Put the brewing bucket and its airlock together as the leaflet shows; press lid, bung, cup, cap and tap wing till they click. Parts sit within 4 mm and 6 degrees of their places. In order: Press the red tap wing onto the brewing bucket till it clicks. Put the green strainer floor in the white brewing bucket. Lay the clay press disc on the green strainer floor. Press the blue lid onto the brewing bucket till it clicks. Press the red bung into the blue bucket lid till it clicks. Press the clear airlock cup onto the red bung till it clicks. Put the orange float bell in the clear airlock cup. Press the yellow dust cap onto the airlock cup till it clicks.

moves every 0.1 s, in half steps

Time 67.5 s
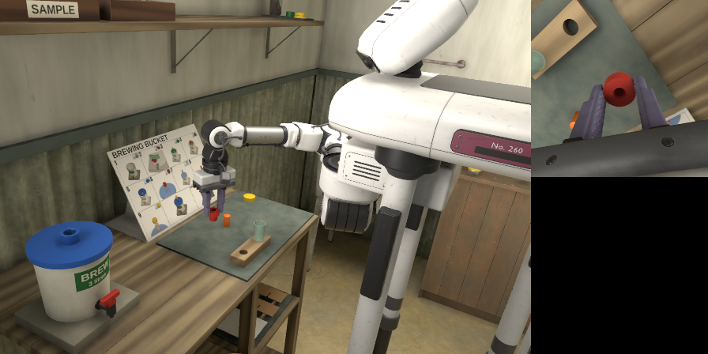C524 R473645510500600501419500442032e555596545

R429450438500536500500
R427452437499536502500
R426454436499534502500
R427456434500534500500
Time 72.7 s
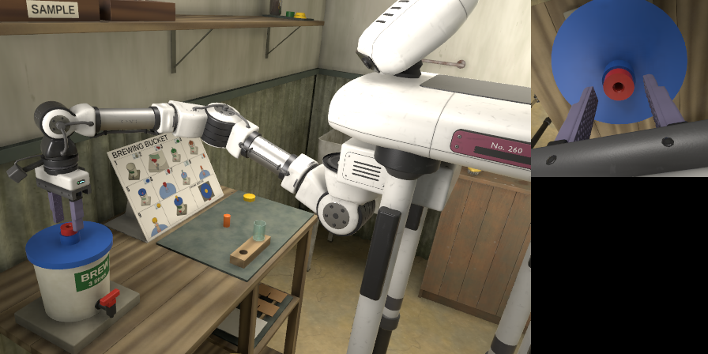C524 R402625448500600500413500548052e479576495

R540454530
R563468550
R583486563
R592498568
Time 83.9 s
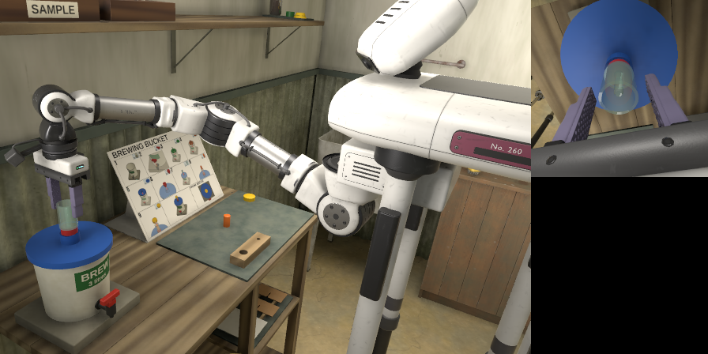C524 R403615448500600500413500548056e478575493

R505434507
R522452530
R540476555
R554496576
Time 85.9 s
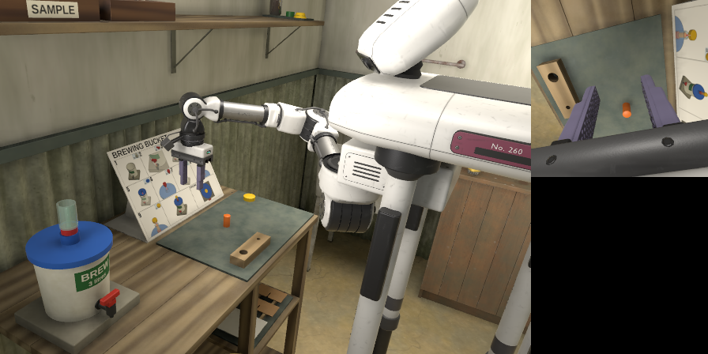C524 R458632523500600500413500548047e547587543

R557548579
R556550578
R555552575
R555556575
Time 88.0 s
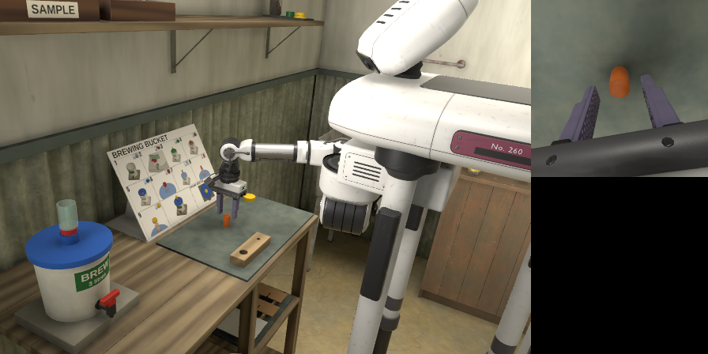C524 R482673557500600500413500549047e571609544

R500510500500500500460
R500506500500500500460
hold
hold
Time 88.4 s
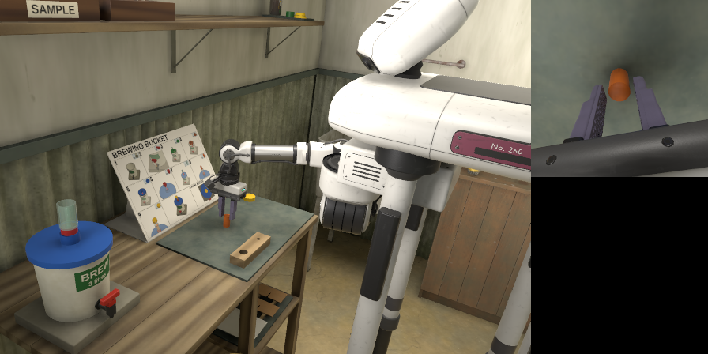C524 R482674557500600500413500548024e571610544

R500500500500500500468
hold
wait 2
R498474499
R497448495
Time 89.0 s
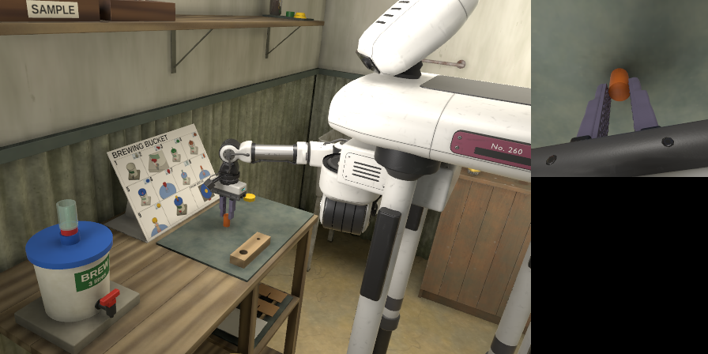C524 R482672557500600500413500549022e571609544

R485426478
R470418458e475464503
R460416445e463464504
R456420439
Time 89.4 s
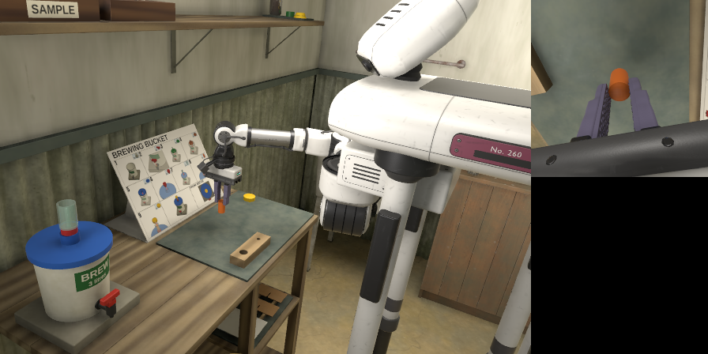C524 R477656549500600500413500548022e567601545

R454424435
R451430433
R448432430
R446434429
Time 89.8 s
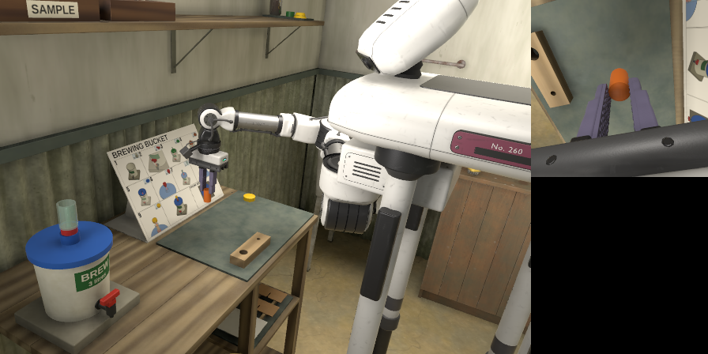C524 R466640535500600500413500548022e555592544

R446436429
R446438426
R446442426
R445442425
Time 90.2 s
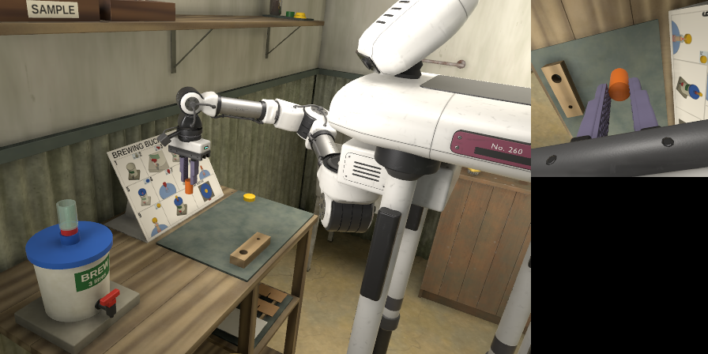C524 R455626519500600500413500549022e541583542

R443444424500500500500
R444446422
R443450421
R441452423500500500500
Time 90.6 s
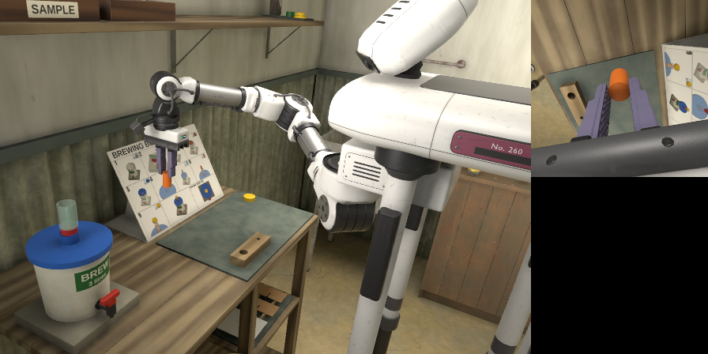C524 R442615502500600500413500549022e524576535

R441454420
R441456420
R440460419
R438464417
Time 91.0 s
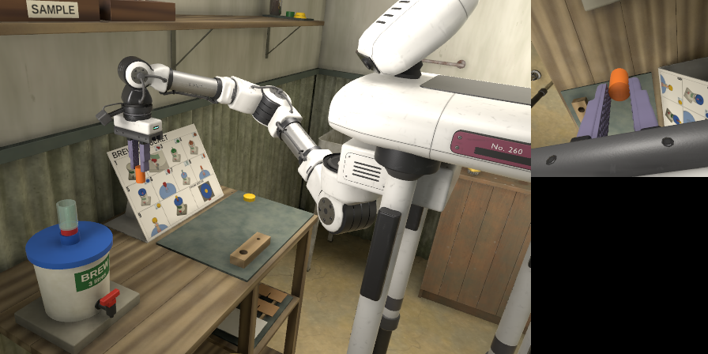C524 R430605485500600500413500549022e508569523

R438468415
R436472413
R436480413
R436488413
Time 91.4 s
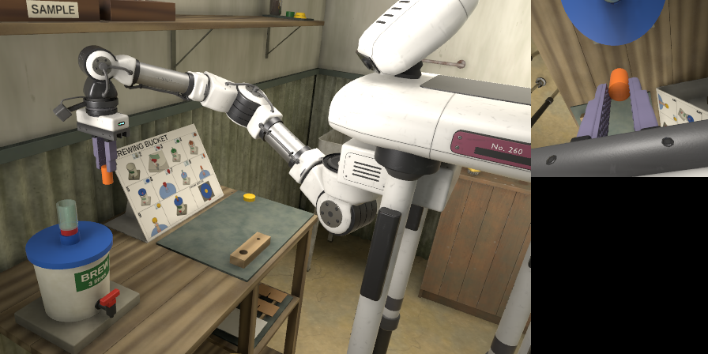C524 R418599468500600500413500549022e492567507

R438498417
R441506423
R455512441
R471512459
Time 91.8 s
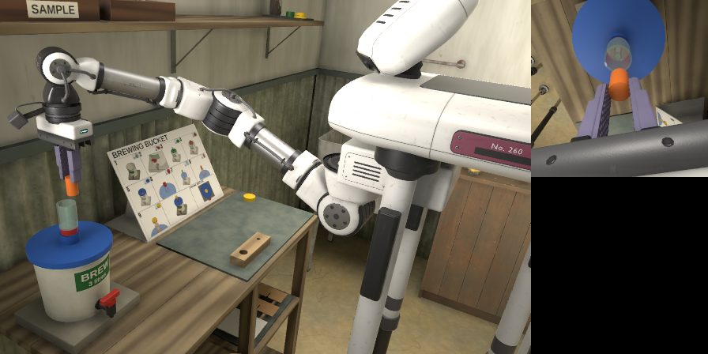C524 R405599451500600500413500549022e480568490

R487508482
hold
hold
hold
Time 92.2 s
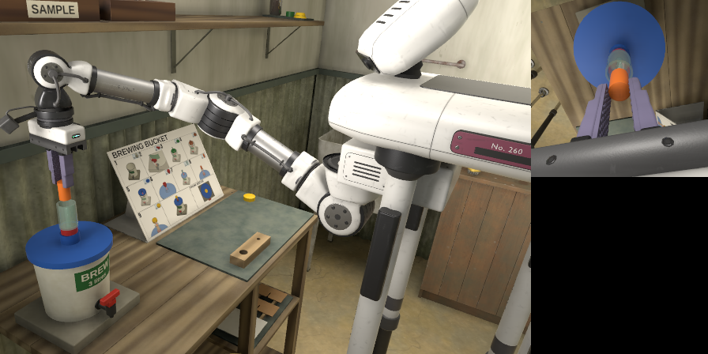C524 R403600448500600500413500549022e479569488

R500514500
R500528500
R500536500
R502536501
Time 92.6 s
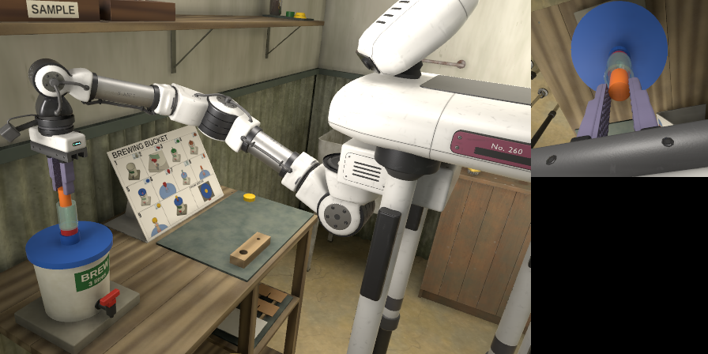C524 R403604447500600500413500549022e479571490

R502534501
R500528500
R500516500
hold
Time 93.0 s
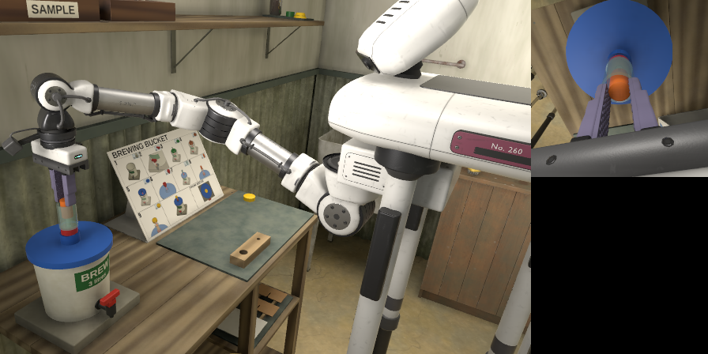C524 R403611448500600500413500549022e479573492

hold
hold
R500500500500500500510
R500500500500500500506
hold
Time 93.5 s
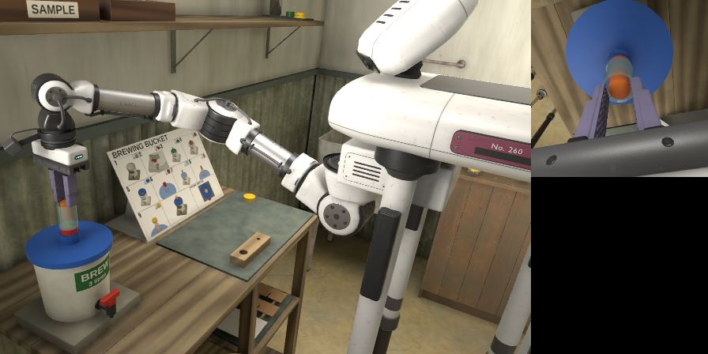C524 R403611448500600500413500549026e479573492

hold
hold
hold
hold
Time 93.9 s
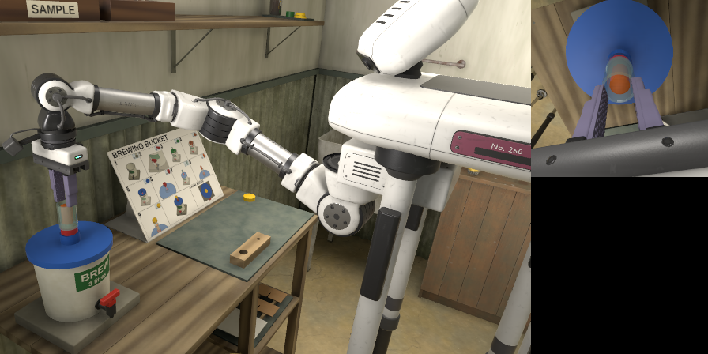C524 R403611448500600500413500549028e479573492

hold
hold
hold
hold
hold
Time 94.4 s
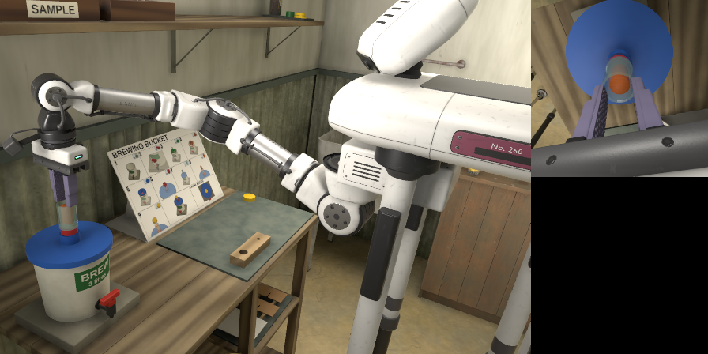C524 R403611448500600500413500549028e479573492

R500480500
R502460504
R517460527
R533474555
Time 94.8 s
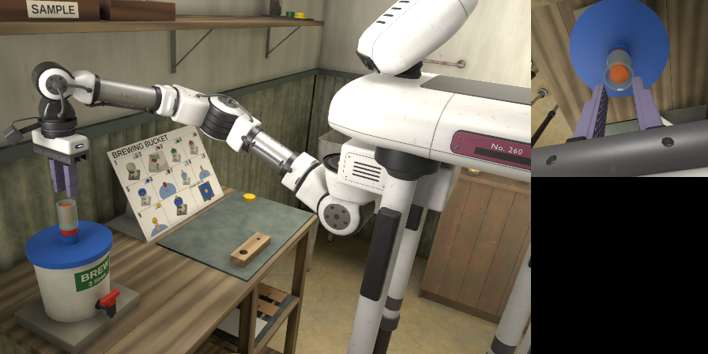C524 R403606448500600500413500548028e480570492

R546492580
R555504592
R558514595
R558518595
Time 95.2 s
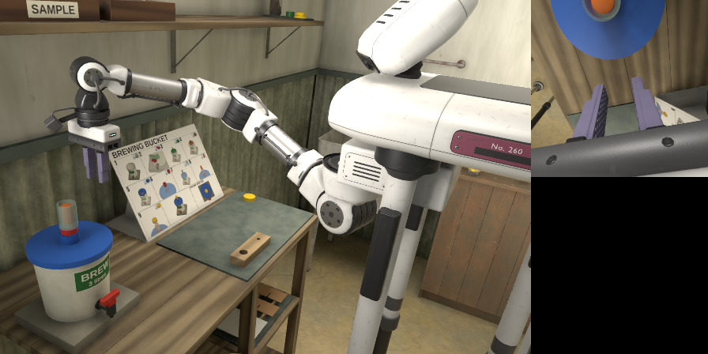C524 R415605468499600500413499549028e492570510

R558522595
R556524596500500497540
R556526596500500500540
R556526593500500500540
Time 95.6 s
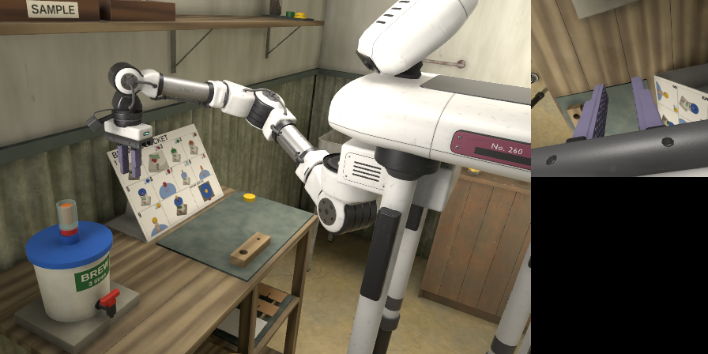C524 R427610489499600500413499549028e508572525

R556528593501500498540
R556528593501500498540
R556530593500500500527
R556532593
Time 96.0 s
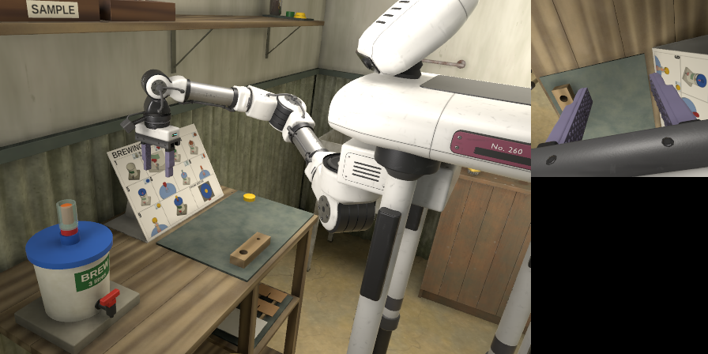C524 R439617509499600500413499549070e524577535

R556532593
R555532592
R556534590
R555534592
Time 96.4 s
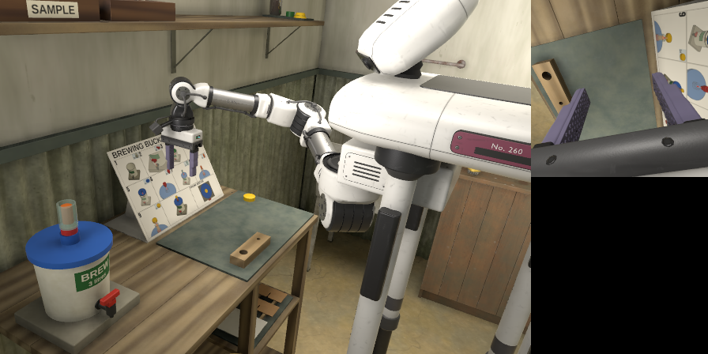C524 R451624529499600500413500548070e539583541

R555534592
R555536592
R556536593
R555538592
